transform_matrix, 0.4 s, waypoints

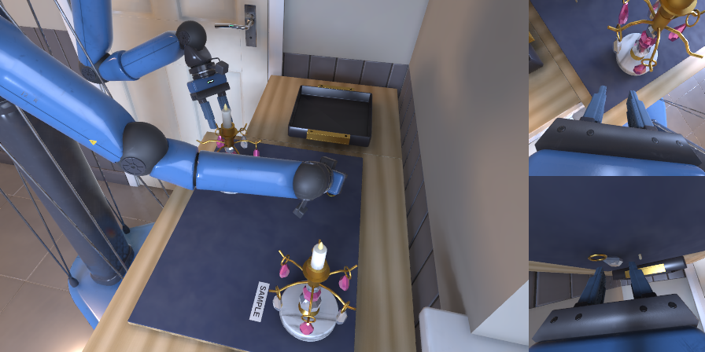R 664 70 40, 23 75 -61, -96 29 0, 42. L 348 144 107, 37 -34 -87, -67 -74 0, 38. Base. Camera 638 -582 668, -16 69 -71, 97 22 0
right matrix: -0.180 -0.956 0.231 0.664 -0.587 0.293 0.755 0.070 -0.789 0.000 -0.614 0.040; gripper: 0.042
left matrix: 0.641 -0.674 0.367 0.348 -0.583 -0.738 -0.338 0.144 0.499 0.002 -0.867 0.107; gripper: 0.038
base: 0.000 0.000 0.000

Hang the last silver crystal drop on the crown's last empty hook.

right matrix: -0.179 -0.956 0.235 0.664 -0.591 0.295 0.751 0.070 -0.787 -0.005 -0.617 0.033; gripper: 0.005
